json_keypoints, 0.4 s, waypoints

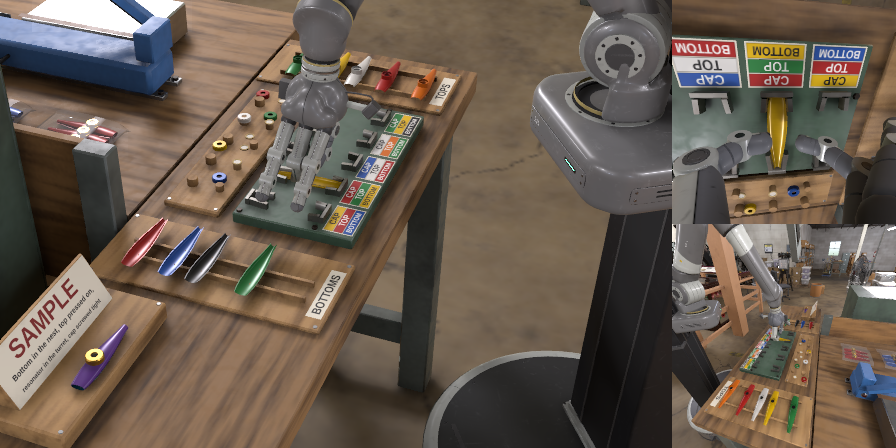R 500 -156 28, 11 7 -99, 57 81 12, 27, tips 0 -26 158, 30 124 157, 0 24 160, -30 123 159. Base. Camera 790 1213 976, -19 -78 -60, -97 23 1
{"arm": {"points": [486.8, -164.0, 146.5, 486.4, -174.9, 24.7, 513.6, -136.6, 30.4], "thumb": [0.0, -26.5, 157.9], "index": [30.3, 124.2, 157.3], "middle": [0.0, 24.1, 160.2], "ring": [-30.3, 122.5, 159.0]}, "base": [0.0, 0.0, 0.000]}

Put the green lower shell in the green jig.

{"arm": {"points": [522.4, -97.8, 178.8, 516.6, -106.2, 56.8, 558.5, -82.8, 62.8], "thumb": [0.0, -27.1, 158.0], "index": [30.3, 124.3, 157.2], "middle": [0.0, 24.6, 160.2], "ring": [-30.3, 125.7, 155.9]}}
